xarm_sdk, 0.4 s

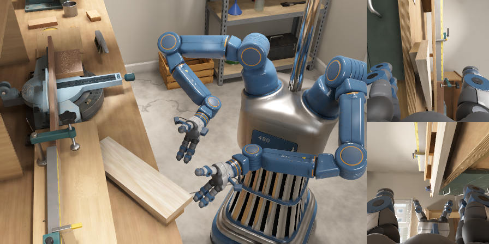R 463 -251 909, 100 1 -6, -6 0 -100, 115, tips 0 -72 116, 15 70 117, -15 70 117. L 581 -121 874, 89 -46 -5, 4 -3 100, 115, tips 0 72 115, 15 -71 117, -15 -71 118. Camera 1312 221 1808, -67 -37 -64, -48 88 0
right.set_servo_cartesian([462.7, -250.9, 909.1, -93.4, 0.2, -89.6])
right.set_gripper_position(850)
right.move_thumb(0.0, -71.7, 115.6)
right.move_index(14.9, 70.0, 117.2)
right.move_middle(-15.3, 70.0, 117.4)
left.set_servo_cartesian([580.6, -121.3, 874.1, 93.0, -0.3, 62.4])
left.set_gripper_position(850)
left.move_thumb(0.0, 72.3, 115.3)
left.move_index(15.3, -70.7, 117.2)
left.move_middle(-15.1, -70.7, 117.6)

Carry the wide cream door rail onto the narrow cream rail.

right.set_servo_cartesian([462.7, -250.8, 908.9, -93.2, 0.2, -89.6])
right.set_gripper_position(848)
right.move_thumb(0.0, -71.5, 115.5)
right.move_index(14.9, 70.4, 117.0)
right.move_middle(-15.3, 70.4, 117.2)
left.set_servo_cartesian([561.2, -77.8, 904.8, 92.9, -0.3, 62.5])
left.move_middle(-15.0, -71.0, 116.8)
